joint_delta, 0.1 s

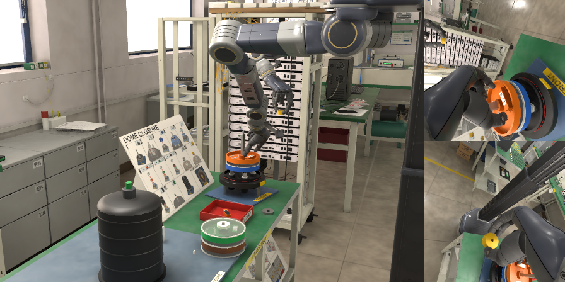R joints 54 86 -105 66 111 -107 -149, 410 -365 287, 0 0 -100, -95 32 0, 24, tips 15 25 124, 23 64 125, 6 64 126, -10 43 56, -22 42 51. L joints -1 83 -133 81 3 -13 53, 443 -132 172, 49 -11 -86, 21 98 0, 35, tips 15 -12 124, 15 -81 125, 6 -44 72, -10 -41 63, -21 -40 57. Torso joints 770. Base. Camera -111 1341 611, 42 -87 -25, -90 -44 0

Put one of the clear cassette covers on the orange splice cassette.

R500501501502501499502485t501517496i499490497m500493497r500500500l500500500 L555536495577484488505499t500500500i500501500m500500502r500500501l500500501 T499 B500500500
